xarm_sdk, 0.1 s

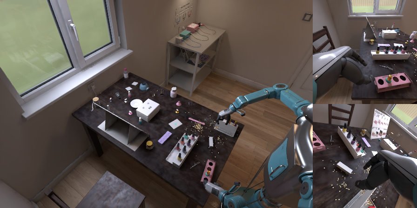R 467 -268 925, -11 16 -98, 95 32 -6, 28, tips 15 17 125, 15 76 126, 7 44 74. L 431 230 937, 11 -63 -77, -99 -17 0, 21, tips 15 -22 124, 15 -72 125, 6 -43 74. Base. Camera 522 787 2058, 31 -64 -71, -90 -44 0
right.set_servo_cartesian([466.8, -268.3, 925.2, -176.7, -10.8, 108.1])
right.set_gripper_position(249)
right.move_thumb(15.1, 16.8, 124.5)
right.move_index(14.7, 76.4, 125.8)
right.move_middle(6.6, 43.6, 73.9)
left.set_servo_cartesian([430.9, 230.4, 937.3, 179.9, -39.9, -80.1])
left.set_gripper_position(189)
left.move_thumb(15.3, -21.5, 124.2)
left.move_index(15.5, -72.3, 125.0)
left.move_middle(6.3, -43.3, 74.2)
base.move(0.0, 0.0, 0.0)

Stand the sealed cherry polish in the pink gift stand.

right.set_servo_cartesian([469.2, -320.5, 924.2, -174.4, -7.7, 115.3])
right.move_middle(6.6, 43.6, 74.1)
left.set_servo_cartesian([430.8, 230.4, 937.2, 179.9, -39.9, -80.1])
left.set_gripper_position(190)
left.move_thumb(15.3, -20.9, 124.2)
left.move_index(15.4, -72.6, 125.0)
left.move_middle(6.3, -43.3, 74.3)
